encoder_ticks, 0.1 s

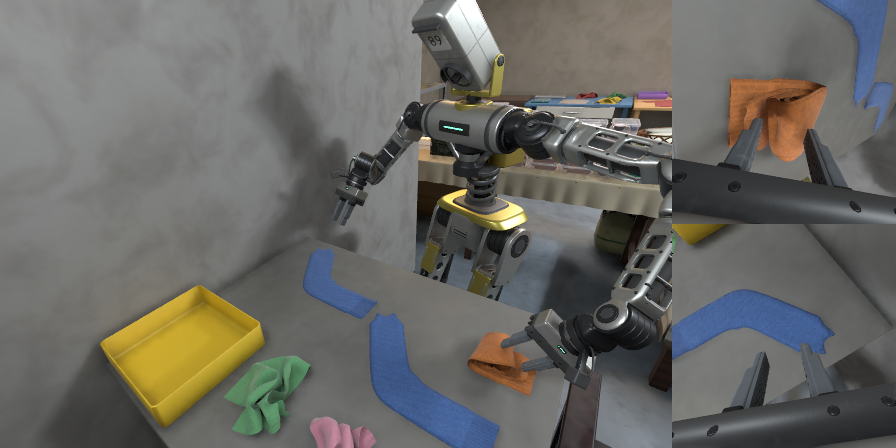R joints 18 36 -33 131 21 -93 42, 423 -176 145, 57 5 -82, 9 -100 0, 36. L joints 40 88 -81 82 146 -52 -20, 334 444 52, 23 -59 -77, 29 -72 63, 48. Torso joints 448. Base. Camera 851 722 637, -37 -81 -45, -89 46 -8
2249,2460,1678,3541,2282,987,2524,36,2507,3047,1123,2984,3710,1459,1821,48,448,0,0,2048

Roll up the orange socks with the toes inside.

2249,2460,1678,3541,2283,987,2524,36,2526,3075,1137,3043,3569,1483,1946,48,448,0,0,2048
